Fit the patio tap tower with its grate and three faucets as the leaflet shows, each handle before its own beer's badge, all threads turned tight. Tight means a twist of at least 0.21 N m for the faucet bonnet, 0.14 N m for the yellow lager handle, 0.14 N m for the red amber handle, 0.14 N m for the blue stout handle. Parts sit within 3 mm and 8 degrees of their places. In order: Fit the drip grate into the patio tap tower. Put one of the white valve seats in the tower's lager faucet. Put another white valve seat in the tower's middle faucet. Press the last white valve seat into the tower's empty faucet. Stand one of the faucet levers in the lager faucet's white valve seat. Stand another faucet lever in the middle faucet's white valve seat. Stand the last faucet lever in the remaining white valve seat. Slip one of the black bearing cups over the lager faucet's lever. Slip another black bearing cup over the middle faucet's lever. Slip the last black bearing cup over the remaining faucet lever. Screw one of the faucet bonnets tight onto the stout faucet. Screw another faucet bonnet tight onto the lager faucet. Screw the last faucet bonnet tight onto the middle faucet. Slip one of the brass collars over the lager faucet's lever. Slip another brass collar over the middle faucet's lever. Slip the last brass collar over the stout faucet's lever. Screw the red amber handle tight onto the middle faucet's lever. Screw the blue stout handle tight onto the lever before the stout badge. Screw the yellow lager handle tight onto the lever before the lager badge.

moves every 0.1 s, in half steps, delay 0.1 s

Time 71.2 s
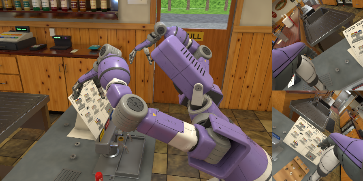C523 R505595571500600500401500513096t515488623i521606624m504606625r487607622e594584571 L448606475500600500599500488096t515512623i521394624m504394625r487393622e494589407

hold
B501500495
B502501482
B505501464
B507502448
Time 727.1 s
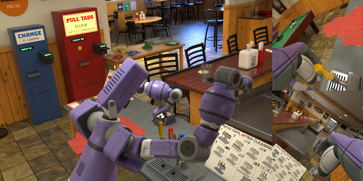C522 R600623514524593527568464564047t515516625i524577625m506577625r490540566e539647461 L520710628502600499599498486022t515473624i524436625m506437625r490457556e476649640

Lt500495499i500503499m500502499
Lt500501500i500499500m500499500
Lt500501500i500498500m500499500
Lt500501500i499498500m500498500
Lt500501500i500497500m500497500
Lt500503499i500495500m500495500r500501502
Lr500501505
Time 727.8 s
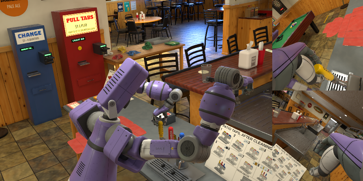C522 R600623514524593527568464564047t515516625i524577625m506577625r490540566e539647461 L520710628501600499599499486028t515477625i523433625m506434625r490457556e476649640

Lt500501500m500497500r500501505
Lt500499500r500501506
L502500499500488500500r500501505
L502500499500446500500t500499500r500501504
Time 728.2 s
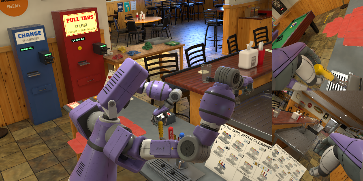C522 R600623514524593527568464564047t515516625i524577625m506577625r490540566e539647461 L520710628501600499599499486034t515479624i524429625m506430625r490458561e476649640

L499500498500404500500r500501502e489514516
L500502500500380500500
L500500500500376500500e456504538
L502500499500374500500
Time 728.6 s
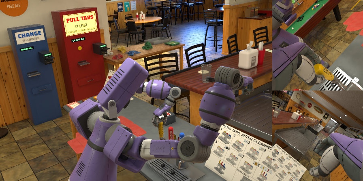C522 R600623514524593527568464564047t515516625i524577625m506577625r490540566e539647461 L520710628502600500592498540033t515477624i524429625m506429625r490460566e473651643

L502498499499378498500
L502500499497374499500
L500498500497376499500
L501498502499374498500e391480540
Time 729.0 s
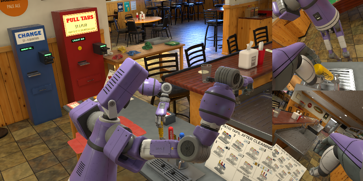C522 R600623514524593527568464564047t515516625i524577625m506577625r490540566e539647461 L521710628501600502528498596033t515477624i524429625m506429625r490460566e459652653

L503498501499378498500
L502498499499378498500e408456514
L500500500499386498500
L500498500499406496500e453434484
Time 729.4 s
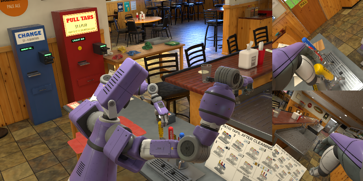C522 R600623514524593527568464564047t515516625i524577625m506577625r490540566e539647461 L521710628498600502444497583033t515477624i524429625m506429625r490460566e440647659

L500500500499426496500
L502498499499438498500e499416458
L500496500500440500500e511414450
L498500501500444500500e512440460
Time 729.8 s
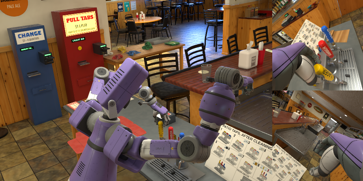C522 R600623514524593527568464564047t515516625i524577625m506577625r490540566e539647461 L521710628499600501407499538034t515478624i524429625m506429625r490460566e434632654

L497500499500448500500e508466474
L500502500500448500500e505488490
L500500500500450500500e505506503
L500500500500444500500e507524515
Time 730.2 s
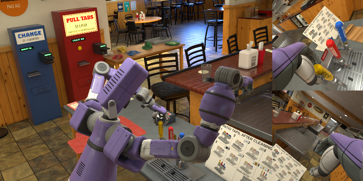C522 R600623514524593527568464564047t515516625i524577625m506577625r490540566e539648461 L521710628498600500400498502034t515478624i524429625m506429625r490460566e436624648

L501498502500422500500e520540523
L501500504500396500500e550560524
L501498502502382499500e575550509
L500502500500378500500
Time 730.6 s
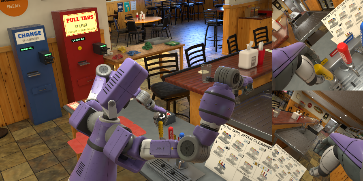C522 R600623514525593527568464564047t515516625i524577625m506577625r490540566e539647461 L521710629498600499414498450034t515478624i524429625m506429625r490460566e440631652

L499500498500376500500
L497500499501376502500e600492444
L496502499501376504500
L497502499501376502500e578498443
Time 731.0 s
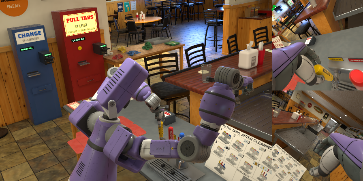C522 R600623514525593527568464564047t515516625i524577625m506577625r490540566e539647461 L521710629500600498482498402034t515478624i524429625m506429625r490460566e459634646

L497504497499376503500
L499498496501378502500
L499498496499394503500e537520477
L499502496499414503500e530484456
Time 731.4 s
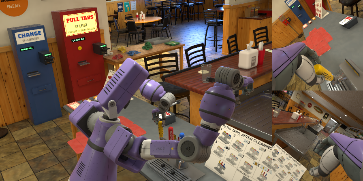C522 R600623514524593527568464564047t515516625i524577625m506577625r490540566e539648461 L520710629501600499563498422034t515478624i524429625m506429625r490460566e472636637

L499502498500444500500e520464451
L502498499502474499500
hold
hold
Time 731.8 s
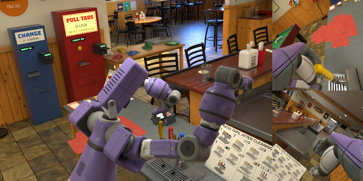C522 R600623514525593527568464564047t515516625i524577625m506577625r490540566e539647461 L520710628501600499590499456034t515478624i524429625m506429625r490460566e477633629

hold
hold
Lt500497500i500503500m500503500
Lt500496500i500505500m500504500
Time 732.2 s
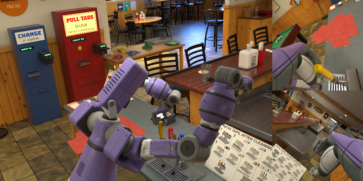C522 R600623514524593527568464564047t515516625i524577625m506577625r490540566e539647461 L520710628501600499590499456033t515478624i524429625m506429625r490460566e477633629

Lt500496500i500505500m500504500
Lt500501500i500505500m500505500
Li500505500m500504500
Li500503500m500505500
Lt501493499m500501499
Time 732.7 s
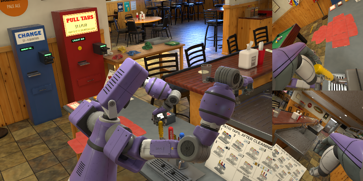C522 R600623514524593527568464564047t515516625i524577625m506577625r490540566e539647461 L520710628501600499590499456027t515477624i524435626m506435625r490460566e477633629

L502500499499508498500t502483496i499506498m500505498r500500498
L500500500500548500500t502476493i498510496m499508496r500500497
L501500502500592500500m499509496r500500497e473486519
L501500502500618500500t502477493i498512496m499511496r500500497e457498543
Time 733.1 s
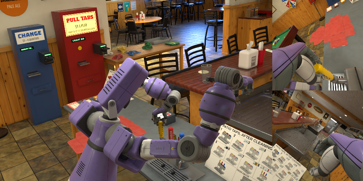C522 R600623514524593527568464564047t515516625i524577625m506577625r490540566e539647461 L520710628501600499583499445023t515474624i524436625m506436625r490460564e476632630

L501500504500624500500t502475493i498514496m500511496r500500497
L503500501500624500500t502475492r500500497
L503500501500622500500r500500497e428486545
L503500501499622498500i498513496r500499497
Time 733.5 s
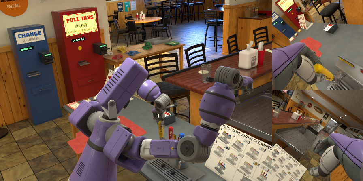C522 R600623514524593527568464564047t515516625i524577625m506577625r490540566e539647461 L520710629499600499513499401022t515474624i523437625m506437625r490460560e466630638

L502500499497624499500e400530573
L502500499498622501500
L502500499500622500500t502475492r500499499
L502500499501614497500e408534541
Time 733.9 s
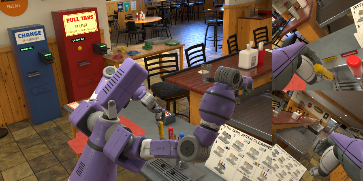C522 R600623514524593527568464564047t515516625i524577625m506577625r490540566e539647461 L521710628498600499433498426022t515474624i523436626m506437625r490459557e447634651

L502500499499602498500
L502500499498594501500r499499499
L502500499498588501500
L501500497499582498500e483552520
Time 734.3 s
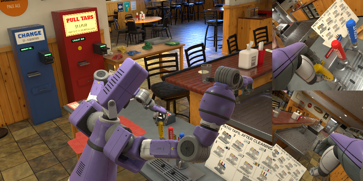C522 R600623514524593527568464564047t515516625i524577625m506577625r490540566e539647461 L521710628498600501400498491022t515474624i523437626m506437625r490458556e432641658

L501500497499582498500e493576523
L501500497500586500500e511592522
L501500497500590500500e528590514
L499502498500602500500
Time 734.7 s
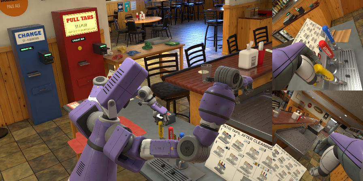C522 R600623514524593527568464564047t515516625i524577625m506577625r490540566e539647461 L521710628499600501412499547022t515474624i523437626m506437625r489457556e431654662

L499502498500614500500
L499500498501622502500
L499500496501626502500t500475491
L499502496501624502500e609502460
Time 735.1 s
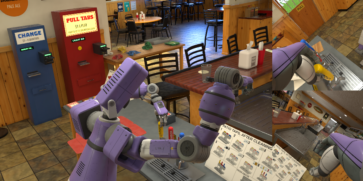C522 R600623514525593527568464564047t515516625i524577625m506577625r490540566e539647461 L521710628501600502469499595022t515474624i523436626m506437625r489457556e444665661

L499500498501626502500e604488451
L497500499503626501500
L499500498503626501500e582464443
L499500498503628501500e572430438
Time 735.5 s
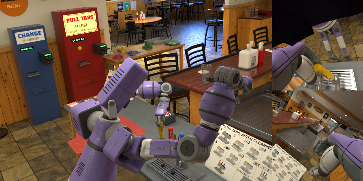C522 R600623514525593527568464564047t515516625i524577625m506577625r490540566e539647461 L520710628503600500552499585022t515473624i523436626m506437625r489457556e464665652

L498500501504626501500e555426444
L498500501504614501500e536446457
L500500500504600501500e523456467
L500500500503568501500
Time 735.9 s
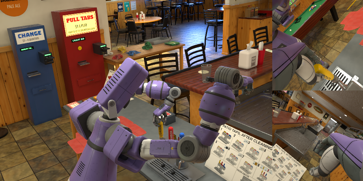C522 R600623514525593527568464564047t515516625i524577625m506577625r490540566e539647461 L520711628503600498597498525022t515474624i523437626m506437625r489457556e474653642

L500500500503534501500
hold
hold
Lt500483495i499509497m500508497
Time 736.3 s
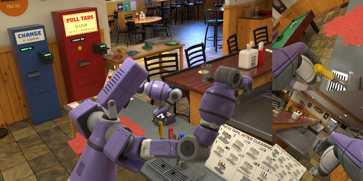C522 R600623514524593527568464564047t515516625i524577625m506577625r490540566e539647461 L520711628502600498599498486022t515474624i523436626m506437625r489457556e476649640

Lt500495499i500503499m500502499
Lt500501500i500499500m500499500
Lt500501500i499499500m500499500
Lt500501500i499498500m500498500
Lt500502500i500498500m500498500
Lt500504500i500494500m500494500r500501502
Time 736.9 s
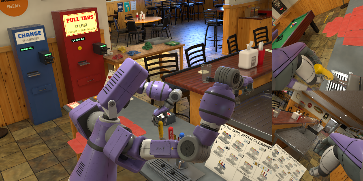C522 R600623514524593527568464564047t515516625i524577625m506577625r490540566e539647461 L520711628502600499599498486027t515476624i523434626m506435625r489457556e476649640

Lt500503500r500501505
Lt501500500i500497500r501501505
Lt500499500m500499500r501501506
L500500500500490500500r500501505
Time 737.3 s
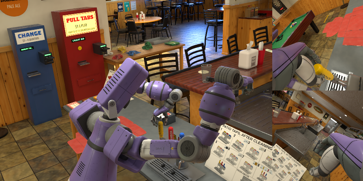C522 R600623514524593527568464564047t515516625i524577625m506577625r490540566e539647461 L520711628502600499599498486035t515478624i523429626m506429625r490458561e476649640

L499500498500448500500t500499500r500501504e497506505
L499500498500404500500
L500500500500382500500e475512527
L500500500500376500500
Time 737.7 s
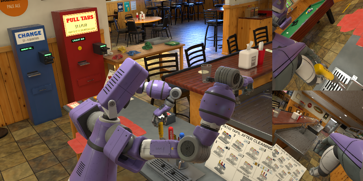C522 R600623514524593527568464564047t515516625i524577625m506577625r490540566e539647461 L520711628502600500596498530034t515477624i524429626m506429625r490460565e475650641

L502498499500376500500e441500545
L502500499498376501500
L502500499497376499500
L503498501499376498500
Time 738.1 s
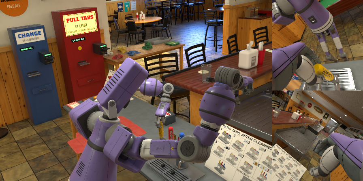C522 R600623514524593527568464564047t515516625i524577625m506577625r490540566e539647461 L520711628501600502539498592034t515477624i524429626m506429625r490460566e464651650

L501498502499374498500
L501498502499376498500e396476530
L500498500499380498500e408456514
L502498499499386496500
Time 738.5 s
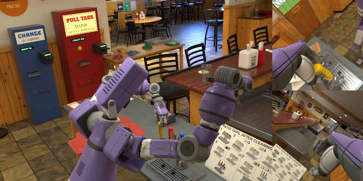C522 R600623514524593527568464564047t515516625i524577625m506577625r490540566e539647461 L521711628499600503465497593034t515477624i524429626m506429625r490460566e444649658

L502498499499400496500e452428482
L500500500499418498500
L502498499499426498500
L500498500499434498500e509418451
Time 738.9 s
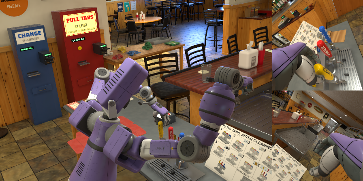C522 R600623514524593527568464564047t515516625i524577625m506577625r490540566e539648461 L521711628498600501409498542034t515477624i524429626m506429625r490460566e434636655

L498500501500442500500e510448465
L497500499500450500500e506476481
L502498499500458500500e504490492
L503498501499474498500
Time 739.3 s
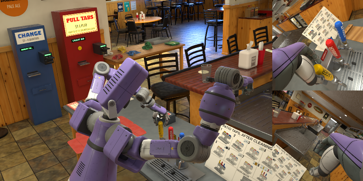C522 R600623514524593527568464564047t515516625i524577625m506577625r490540566e539647461 L521711628498600500400498504034t515477624i524429626m506429625r490460566e436624648

hold
hold
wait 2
L500500500501502502500t500499500i500503499m500502500
Lt500501500i500506499m500505500e496510508
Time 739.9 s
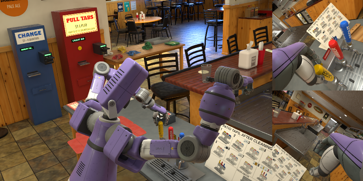C522 R600623514524593527568464564047t515516625i524577625m506577625r490540566e539647461 L521710628499600500400499496034t515478624i524429626m506429625r490460566e436624648

hold
Li500504500m500505500e494518515
L500500500i500503500m500505500
Li500503500m500505500e494516513
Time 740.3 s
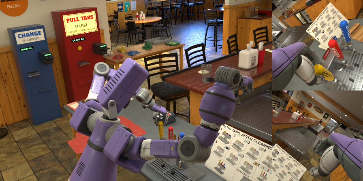C522 R600623514524593527568464564047t515516625i524577625m506577625r490540566e539647461 L521710628498600500400498497030t515478624i524434625m506434625r490460566e435626650

Li500504500m500505500e496518512
L500500500500504500500t501495500i500501500m500502499e492524515
L499500498500526500500t501485497i499505498m500506497r500500498e483542526
L497502499500552500500t502476494i498509497m499510495r500500497e480576540
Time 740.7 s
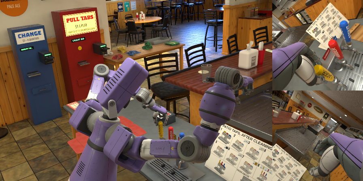C522 R600623514524593527568464564047t515516625i524577625m506577625r490540566e539647461 L521710628499600501400499498026t515478624i524437625m506438626r490460566e434629652

L499500498500570500500t502475493i498511496m499511495e481594544
Re500500500 L499500498500580500500t502475492i498512496m500513494r500500497e494608540
L499500498500586500500t501476493i499513496r500500497e513598527
L500502500499596498500m500513495
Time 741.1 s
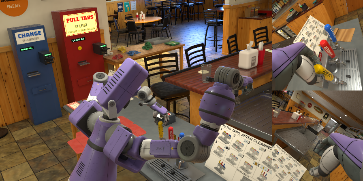C522 R600623514524593527568464564047t515516625i524577625m506577625r490540566e539648461 L521710628498600502408498540022t516475624i523437625m506438625r490460562e431647660

L499502498499602498500r500499497
L497502499500608500500e575530490
L497502499500608500500
L500502500500610500500r500499498e592510472
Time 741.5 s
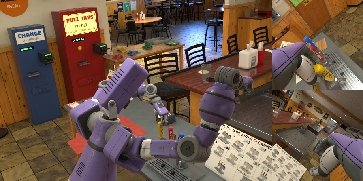C522 R600623514525593527568464564047t515516625i524577625m506577625r490540566e539648461 L521710628500600501455499589022t516475624i524438625m506438625r490459558e441659661

L498502501500608500500
L498502501503608501500e591498457
L498502501503610501500t498476492r500499499e586492453
L499502503503598501500
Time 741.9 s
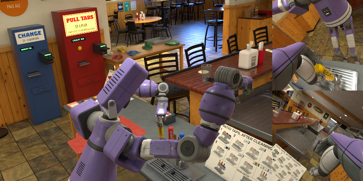C522 R600623514524593527568464564047t515516625i524577625m506577625r490540566e539647461 L521711627502600500530500595022t519475624i524438625m506440625r490458557e459661655

L497502503502584499500
L497500503502560499500t491476492i498514495m500510495e532494477
hold
L499500504503508501500t485477492m500509496
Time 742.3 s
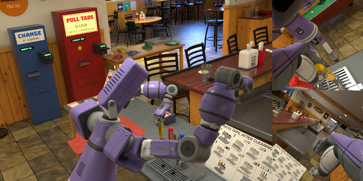C522 R600623514524593527568464564047t515516625i524577625m506577625r490540566e539648461 L520711627502600499578499563020t525474624i524437625m505441625r490457556e470660648

hold
Lt483477492
Lt484483495i499509497m501506497
Lt485487496i499507498m502504498
Lt486490498i499505499m502503499
Lt487493498i500505499m502503499
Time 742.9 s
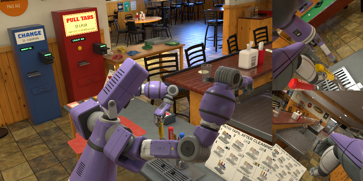C522 R600623514524593527568464564047t515516625i524577625m506577625r490540566e539648461 L520711627501600499579499561021t524474624i524436625m505440625r490457556e471660647

L499500503502478499500t488494499i500504499m501502499
L499502503502442499500t494494499
L499502504502422499500t498495499m500501499r500500501e452500533
L501500502500426500500t501496499r500501501
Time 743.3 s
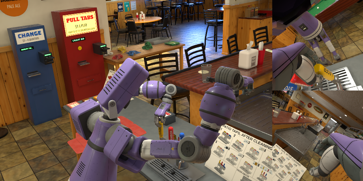C522 R600623514524593527568464564047t515516625i524577625m506577625r490540566e539648461 L520711627501600500563499578023t510475624i525437625m506439625r490457556e468660649

L501500502500446500500t505496499r500501502
L501500502500472500500t506496500r500501502
L501500502t507496500i499502499
Lt507496500r500500501
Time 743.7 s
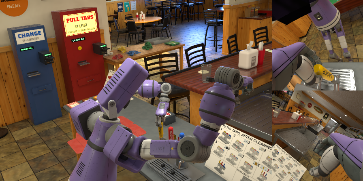C522 R600623514524593527568464564047t515516625i524577625m506577625r490540566e539648461 L520711628501600501537499593023t510475624i525437625m507437626r490458558e461660654

Lr500500501
Lt501498500i500501500m500502500
Lt497500500i501500500m500501500r500500499
Lt497501500i500499500m500499500r500500499
Lt498501500i500498500m500498500
L500490500t499502499i500498500m500498499
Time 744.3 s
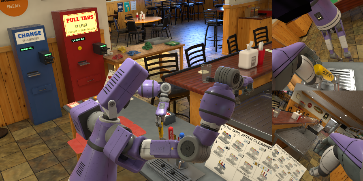C522 R600623514524593527568464564047t515516625i524577625m506577625r490540566e539648461 L520711628501600501536499593026t511477624i525436625m507436626r490458558e460660654

L500472500t500504500i500497500m500497500
L500456500t502508500i500490500m500489499r500501503
L500452500t503507500i499489500m500488500r500501505e498470494
L500466500t504503500r500501505e501478496
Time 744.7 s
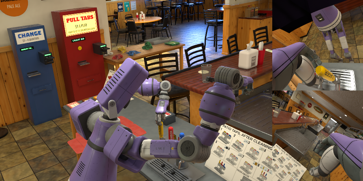C522 R600623514524593527568464564047t515516625i524577625m506577625r490540566e539648461 L520706628501600501536499593035t510481624i525431625m507431626r490458559e460658654

L502482499m500497500r500501504
L500498500r500501503
Lr500500502
Lt501500500
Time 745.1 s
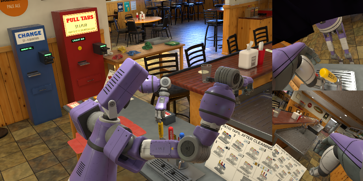C522 R600623514524593527568464564047t515516625i524577625m506577625r490540566e539648461 L520701628501600501536499593047t514484624i524423625m507423625r490460564e461655653

hold
L500496500
L499478498
L491458492
L470448478
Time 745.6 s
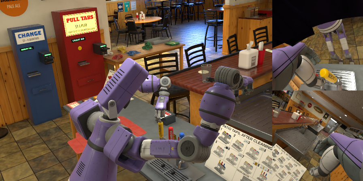C522 R600623514524593527568464564047t515516625i524577625m506577625r490540566e539648461 L520699628501600501536499593046t515484624i524423625m507423625r490460566e460655653

L448448464e456472514
L430456454e443474519
L421466446e437476519
L419474445e439486518
